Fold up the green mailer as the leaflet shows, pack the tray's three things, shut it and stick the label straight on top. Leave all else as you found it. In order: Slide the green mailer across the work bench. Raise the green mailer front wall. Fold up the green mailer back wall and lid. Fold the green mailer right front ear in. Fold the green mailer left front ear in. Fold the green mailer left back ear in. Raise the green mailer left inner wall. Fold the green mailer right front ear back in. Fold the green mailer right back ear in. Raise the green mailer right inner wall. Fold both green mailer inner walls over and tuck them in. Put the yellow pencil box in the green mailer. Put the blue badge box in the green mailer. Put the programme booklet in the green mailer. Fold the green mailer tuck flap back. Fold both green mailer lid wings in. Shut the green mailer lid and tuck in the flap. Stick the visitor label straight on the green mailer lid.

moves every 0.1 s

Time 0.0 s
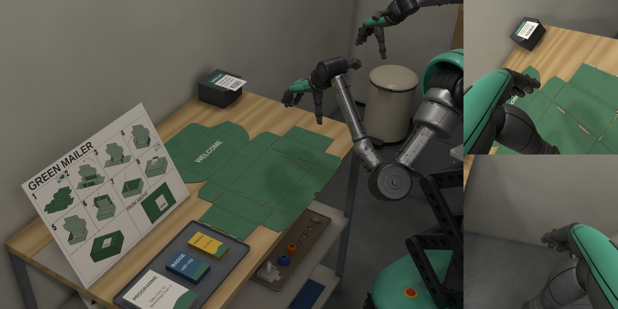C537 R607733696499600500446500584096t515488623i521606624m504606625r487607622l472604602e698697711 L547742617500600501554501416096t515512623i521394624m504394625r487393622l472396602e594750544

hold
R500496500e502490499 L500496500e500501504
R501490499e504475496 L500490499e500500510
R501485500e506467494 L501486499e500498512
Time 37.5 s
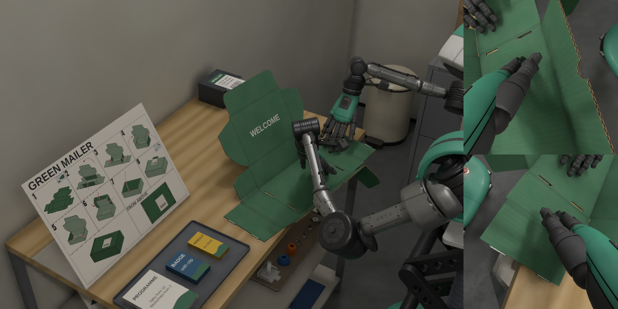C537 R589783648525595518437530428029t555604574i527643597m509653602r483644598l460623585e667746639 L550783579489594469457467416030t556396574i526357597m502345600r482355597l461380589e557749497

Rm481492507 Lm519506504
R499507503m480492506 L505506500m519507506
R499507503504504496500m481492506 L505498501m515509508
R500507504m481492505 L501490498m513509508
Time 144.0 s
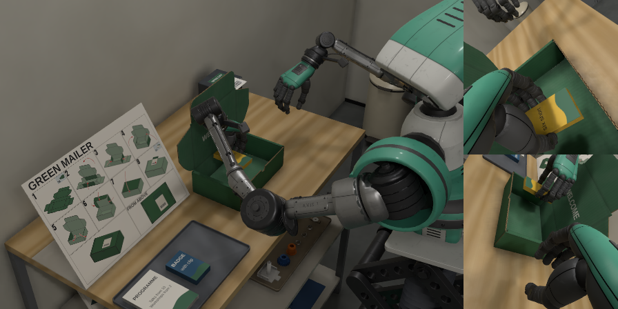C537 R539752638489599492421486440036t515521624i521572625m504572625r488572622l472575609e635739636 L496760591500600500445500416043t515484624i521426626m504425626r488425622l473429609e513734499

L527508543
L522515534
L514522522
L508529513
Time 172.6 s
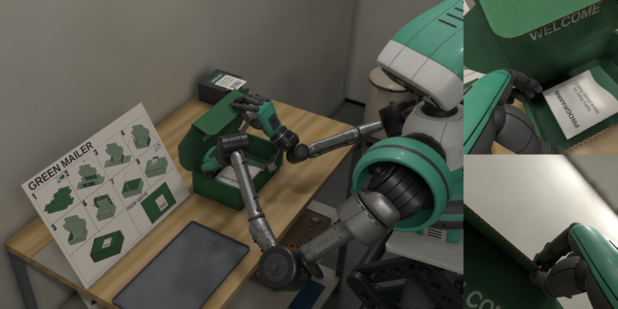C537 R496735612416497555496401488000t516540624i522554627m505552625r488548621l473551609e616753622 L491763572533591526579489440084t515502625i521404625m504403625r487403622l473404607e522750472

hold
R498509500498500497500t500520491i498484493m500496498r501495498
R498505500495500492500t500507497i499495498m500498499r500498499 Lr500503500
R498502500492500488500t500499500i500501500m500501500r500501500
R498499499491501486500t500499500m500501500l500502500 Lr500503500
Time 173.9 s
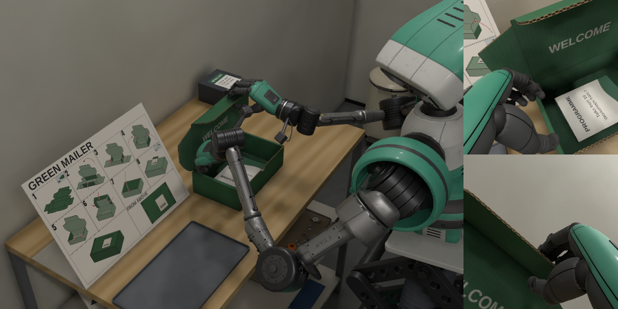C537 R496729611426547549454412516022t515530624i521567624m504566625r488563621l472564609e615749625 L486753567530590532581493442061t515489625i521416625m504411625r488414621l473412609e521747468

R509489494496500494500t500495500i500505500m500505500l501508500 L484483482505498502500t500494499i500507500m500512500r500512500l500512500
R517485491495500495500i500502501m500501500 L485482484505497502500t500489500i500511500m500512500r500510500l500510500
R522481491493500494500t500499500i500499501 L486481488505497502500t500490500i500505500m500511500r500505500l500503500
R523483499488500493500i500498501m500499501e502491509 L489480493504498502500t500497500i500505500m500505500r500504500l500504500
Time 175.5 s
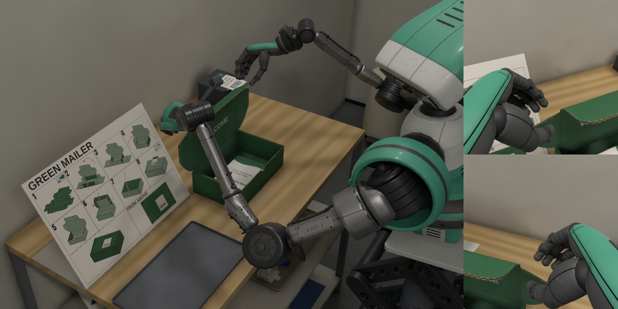C537 R504726638458583462419486557030t515524624i521569625m504570626r488570622l473572609e613737633 L464726575522582553583513446026t515473625i521432625m504432626r488431621l473429610e513738479

hold
L501499500
hold
hold
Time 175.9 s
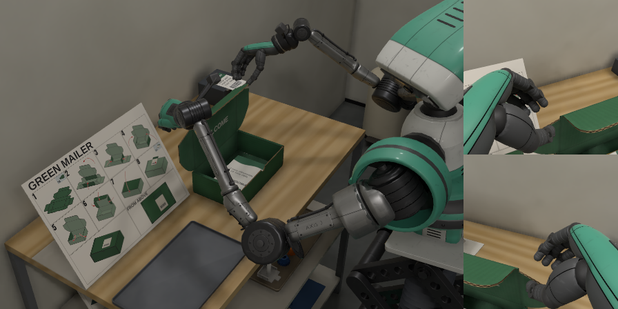C537 R501727639460581457417489555030t515524624i521569625m504570626r488570622l473572609e612737633 L463725577522581554582514445028t515474624i521432626m504432626r488431621l473429610e513737480

hold
R499501499 L500501500
hold
L500500500
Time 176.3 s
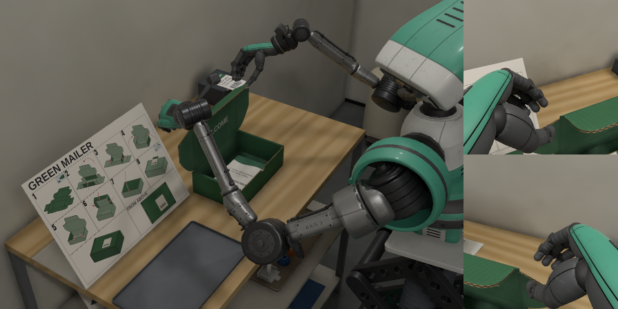C537 R501728639460581457417488555030t515524624i521569625m504570626r488570622l473572609e612737633 L463725577522581554583514445028t515474624i521432626m504432626r488431621l473429610e513737480

hold
L500500500
hold
R501506500t500501500i500499500m500499500r500499500l500498500 L500506500
R502515501501499501500t500507499i500496499m500497499 L500516500
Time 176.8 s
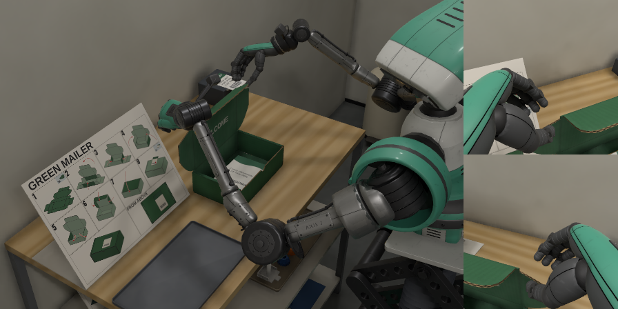C537 R501729639460581458417488555030t515525624i521569625m504570626r488570622l473572609e612737633 L463726577522581554583514445028t515474624i521432626m504432626r488431621l473429610e513738480

R502521501501499502500t500504500i500496500m500495500r500496500l500496500 L501523501t500498500i500502500m500501500r500502500l500503500
R501521501t500506499i500496499m500498499e510507499 L501522501t501492498i500505499m500503499
R501518500t500499500i500500501m500499500 L501520501t500495500i500505500m500505500r500504500l500504500
R501515500t500501500i500499500m500499500r500497500l500497500 L500518500t500493498i500504499m500503499l500503500
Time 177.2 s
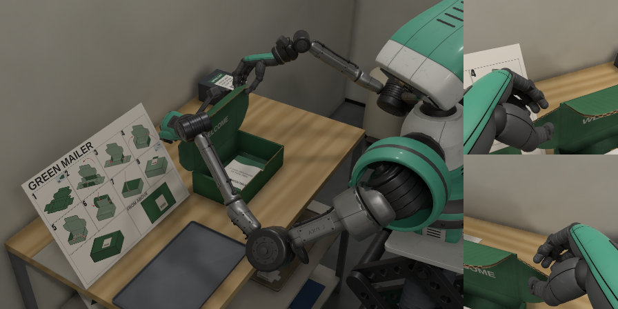C537 R501736639459581458417486554021t515530624i521565625m504566625r488566622l473568609e616741632 L463734577522581554583514445021t515470624i521435625m504433625r488433621l473431610e516742478

R500510499t501509498i500495499m500496499l500498500 L500515499t499502501i500501500m500501500
R500504500t500499501i500499500m499500500 Lt500498500i500502500m500501500r500501500
Rt500506499i500495499m500498500 L500501500t501491498i500506499m500503499
Rt499496502i500501501 Lt501500500i500499500m499500500
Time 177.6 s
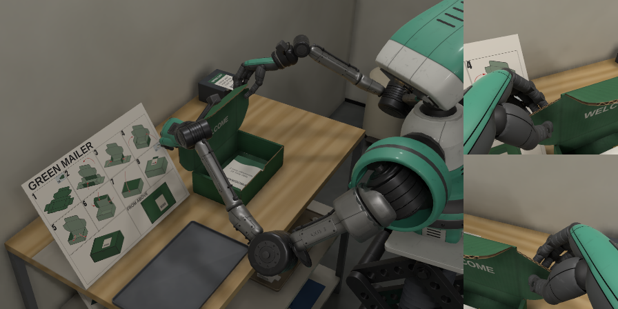C537 R501740639459581458417486554016t515532624i521563625m504565625r488564622l472566609e617742632 L462739577522581554583514446014t515466623i521439625m504437625r488436621l473434610e517743478

Rt500502501i500496501m500496501r500495500l500495500 Lt500495498i500503499m500502499r500506500l500506500
Rt500501501i500497501m500496500 Lt501489496i500506498m500504499r500507500l500507500
Rt500505500i500494500m500495500r500494500l500494500 Lt502480492i499512496m500507498
Rt500505500i500493500m500494500r500494500l500494500
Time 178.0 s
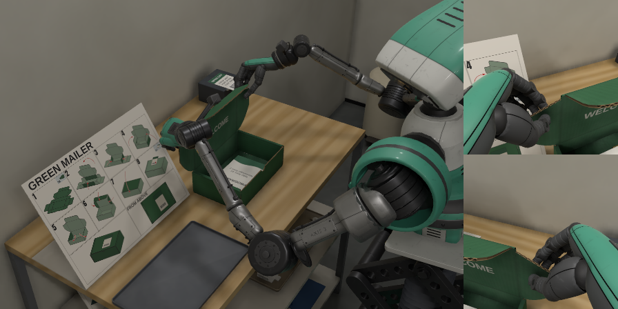C537 R502740639459581458417487554011t515534625i521559626m504561625r488559622l472562609e617742632 L463739577522581554583514446003t516459621i521443624m504440624r488441622l473439610e517743478

Rt500505500i500493500r500494500l500494500 Lt501488495i499509497r500501500
Rt500505500i500494499m500495500r500494500l500494500 Li500510497r500501500l500501500
Rt500502500i500497499m500494500 Lt501488495i500511496m500503499
Rt500508497i500493498m500498499r500495500l500494500 Lr500502500l500502500
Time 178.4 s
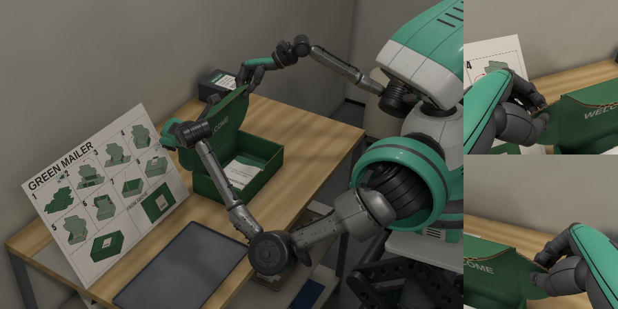C537 R502740639459581458417486554001t515538625i521554626m504553626r488552622l472554610e617742632 L463739577522581554583514446000t516456620i521443624m504443623r488443622l473441610e517743478

Rt502517493i499489496m500497498 Lt502487495i499511496
Rt503526488i498484493m500496496 Lm501503499r500502500l500502500
Rr501495498 Li499512496r500503499
Ri499483493m500495498r501494497 Lt501486494i500513495m500504499r500504498
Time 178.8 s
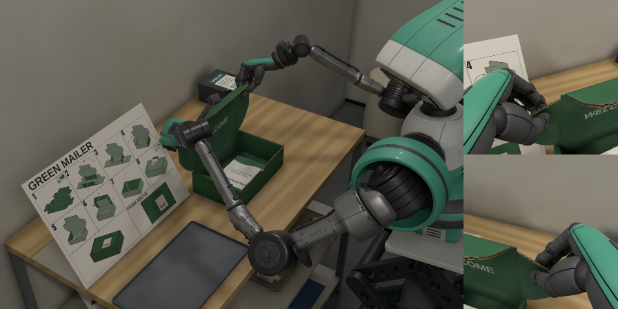C537 R501740639459581458417486554000t515540624i518553626m504552624r488550623l472550610e617742632 L463739577522581554583514446000t516456621i520443624m504443623r488444622l473443610e517743478

Ll500501500
hold
Ri503483493m501496498r501496498 Lt501485494m500504499r501501500
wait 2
R501499501 L501499500t501484493i499514495m501505498r500502499l500501500
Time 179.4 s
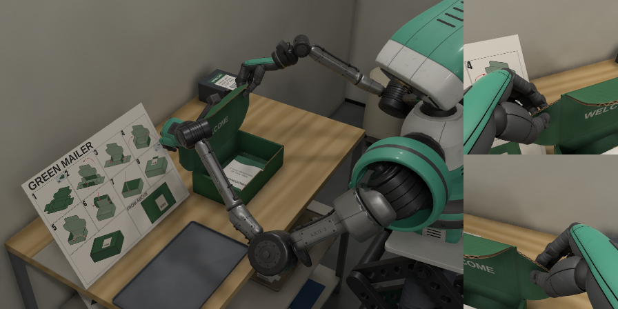C537 R502740639459581458417486554000t515540624i519553626m504552624r488549622l472549610e617742632 L462739577522581554583514446000t516456622i521443625m504444624r488445622l473444610e517743478

hold
hold
L501500500
L501500500501500500500i498515494l500501500
R501498499500501500500 L502500499501498500500
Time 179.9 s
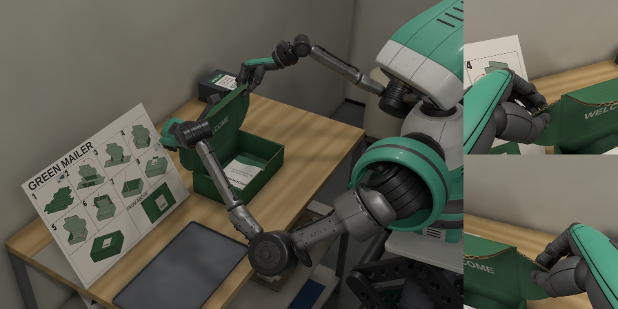C537 R502740639459581458417486554000t515540624i519553626m504552624r488549622l472549610e617742632 L463739577522581555583514446000t516456622i520444625m504444624r488445621l473446610e517744478

R504499497499511500500t501524489m500497498 L505500498501489499500
R507500494498521501500 L508500497502479499500
R508500491497526502500 L511500496503474499500
R507499490497527502500 L512500496504473498500
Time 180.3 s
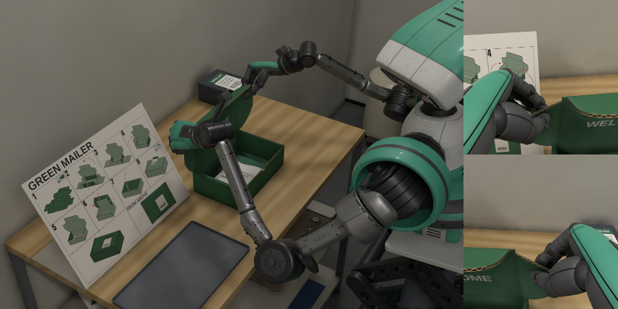C537 R504740637447579469437487576000t515540624i519552626m504552624r488551623l472549610e620745630 L465739576506579561595514473000t515457622i520445625m504444624r487444622l473446610e520748476

R505499490497527502500 L511499498504473498500e510512506
R504500489497527502500 L511499500504473498500
R503500488497526502500i501484493r501493496 L513499502504473498500
R503500487497526502500 L514499503504474498500t503482492m500506497
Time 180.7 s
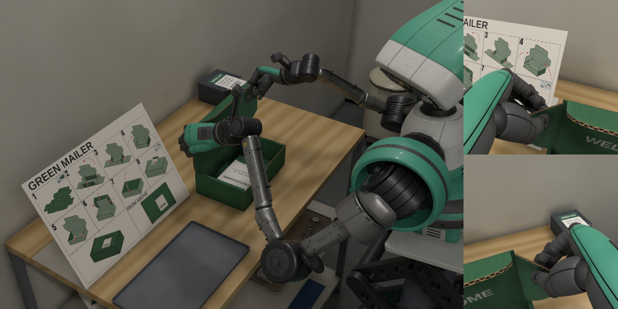C537 R506740635437577489471489595000t515540624i524552626m504552624r487551622l472549610e617751624 L469739575483576563599511513000t514457622i519445625m504443624r487442622l472446610e525753480

R501500486497525502500i499485494 L514498505504475498500
R499499484497523502500i494488495m500497499r501495497 L513499507504477498500
R497499483497520502500 L512499508504480499500
R496500484498517501500t502524489i496484493r501496498 L512499509503483499500e504498525
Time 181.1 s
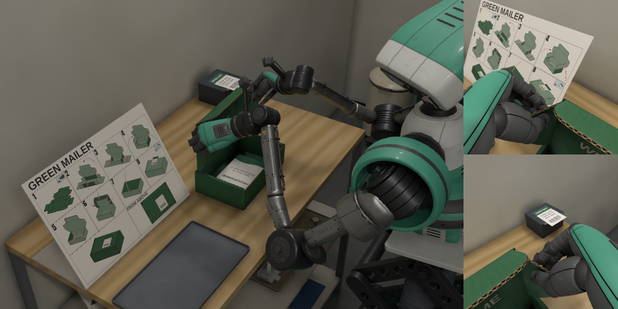C537 R506739630434574508504493600000t515541624i522555627m504552624r488549621l472549610e608753617 L473739577465574558590508544000t515456622i519444625m504444624r488444621l472446610e528755491

R495501486499512501500t503523490i497481492r500497499 L511499510502488499500
R493500486499508500500 L509498511501492499500t503483492i501516493r500501500l500501499
R492501487i497481492r500499499 L508499512501496499500i501518492r500502499
R492501487499500500500 L508499512501499500500t502484493i500518493m500504499
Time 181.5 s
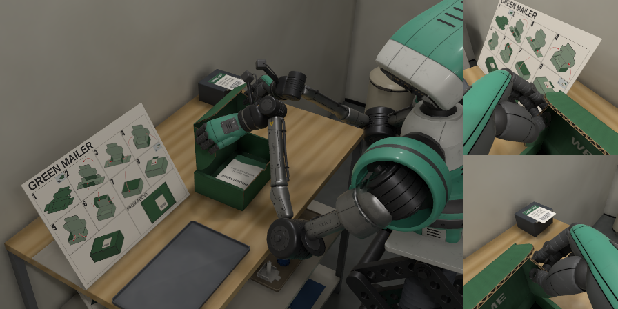C537 R504739627435574516516494598000t518542624i525558628m504552624r488547620l472549610e601753612 L475739580459574554583506555000t519456622i521440626m504446623r488447621l472447609e529754499

R496503486501498502500t499521490 L510502508501502502500
R502505484503496503500 L515505504502504504500t498484492i499519493m500502499
R510509481504496505500e520511502 L521508499504504506500
R516512479505495508500t497519491i495476491r500501501e528514503 L525511494506504508500t496485493
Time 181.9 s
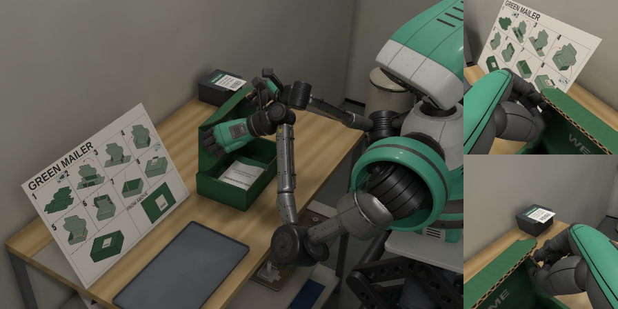C537 R507741624431570519517491598000t519543623i525561628m504552625r488547620l472549610e605755612 L479741579455570556583510555000t519455622i520437627m504445624r488448620l472447609e531757496

R516514479506495509500 L524514494506505509500
R514516481506496508500 L521515495506505508500
R511517484505496507500t496518492i496473490r500499500 L518516497505504507500
R509518485504496506500 L516518498505503507500
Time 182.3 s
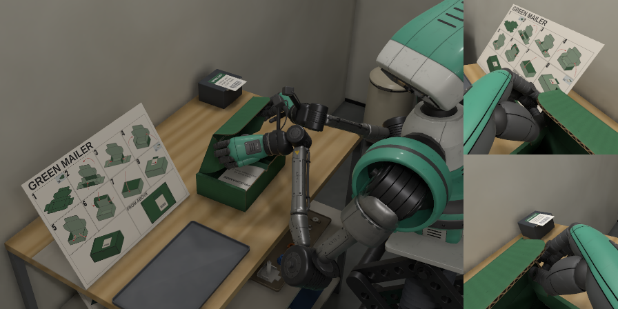C537 R514746618421556524517483597000t518544623i517561628m504554625r488548620l472549610e617761612 L487745574446556563582517555000t519455622i521438627m504445624r488448620l472447609e536763484

R510521487504497506500 L515520498505503507500
R510522489505497506500t496517492i504471488 L514522497504503507500t496485492m500502499
R511525490504497505500e525503502 L512525496503503506500e507503476
R510526492503497505500t495516492i504473490r500499500 L511526495503503505500
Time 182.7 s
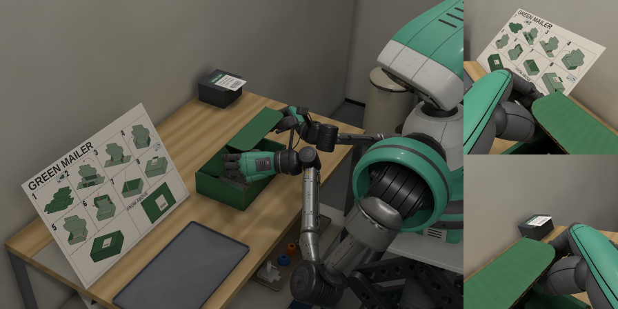C537 R520753615415546527519478596000t519544623i520560628m504551624r488547620l472549610e627763612 L492752570440545567579522557000t518456622i521438626m504446623r488448620l472447609e541765474

R508524494502497504500 L508525496502503503500
R505520495501497502500t492517492i500474490m500499500 L504521497501503501500
R503514498 L501515498
R502509501 L499509499t497484493i498521492m501502500
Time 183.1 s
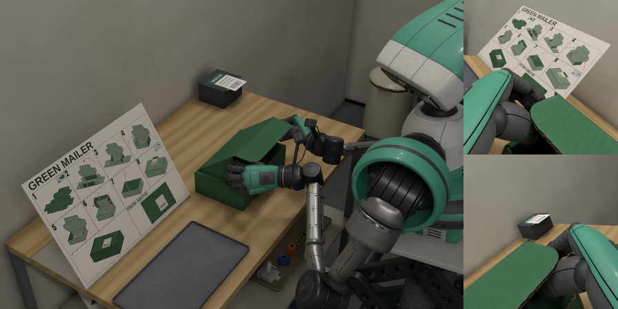C537 R523758615413541527519477595000t517543623i518559628m504552625r488546620l472549610e634764612 L494758568440541569580523556000t516456622i522440626m504445624r488448620l472447609e543766467

R501506501500499498500 L499506500498501500500i498521491
R499504499i501472488r500499500
hold
Ri500475490 Lt499482492
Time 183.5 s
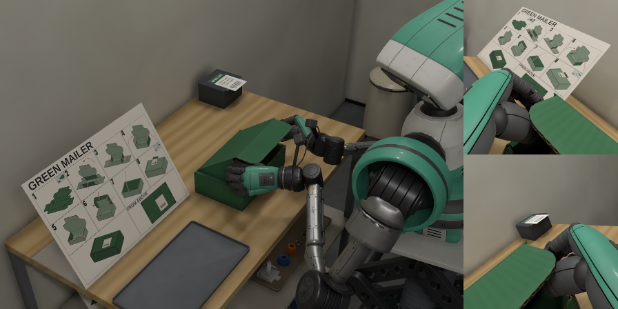C537 R524759615413541528519477595000t516542624i520558627m504552625r488546620l472549610e635764613 L494759567439540569579524556000t515457623i519442625m504445624r488448620l472447609e543765467

hold
Rt494518492i498476491r500499500
hold
Lt499487494i501516494
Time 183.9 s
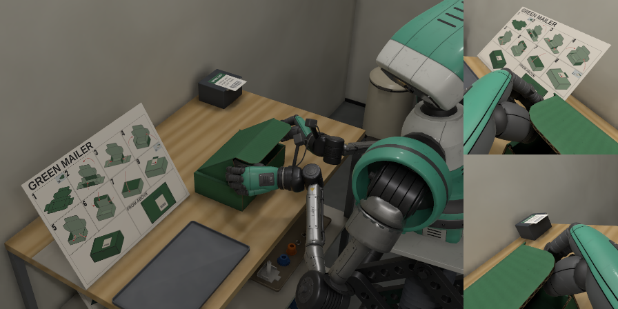C537 R524759616413542528520477595000t516542624i521558628m504552625r488545621l472549610e635764613 L494759567440540569579524556000t515457623i519441625m504445624r488448620l472447609e543765466

L499503502498502499500t500495498i501505498m500501500
Lt500501500i500499500m500499500r500499500
L499503502498503499500t500501500i499499500m500498500r500498500l500498500
L499503501i499501500m500499500r500499500l500499500
